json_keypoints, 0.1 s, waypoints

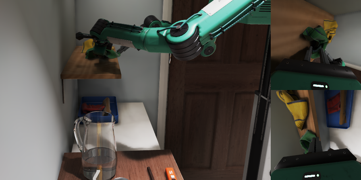R 564 -288 367, 77 0 -64, -64 -1 -77, 2. L 650 -166 385, 1 -85 -53, -26 -52 82, 27. Base. Camera 639 1175 618, -10 -95 -30, -99 10 2
{"right": {"points": [471.5, -287.6, 443.3, 571.1, -287.5, 375.4, 556.8, -287.7, 358.2]}, "left": {"points": [649.3, -64.5, 448.8, 643.8, -178.1, 404.0, 656.2, -153.8, 365.6]}, "base": [0.0, 0.0, 0.000]}

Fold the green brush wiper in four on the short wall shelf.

{"right": {"points": [471.3, -287.9, 441.8, 571.0, -287.6, 374.0, 555.9, -287.7, 355.9]}, "left": {"points": [648.4, -65.0, 449.1, 643.8, -177.8, 403.0, 655.1, -155.6, 367.7]}, "base": [0.6, 0.0, 0.000]}
